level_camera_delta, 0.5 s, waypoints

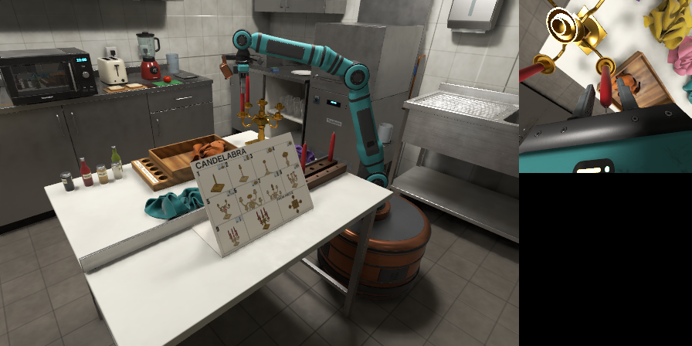R -75 341 1488, 0 100 0, 16 0 -99, 40. Base. Camera 663, 1 47 88, 100 -2 0

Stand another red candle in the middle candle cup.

R503444496500500500500 B500500500
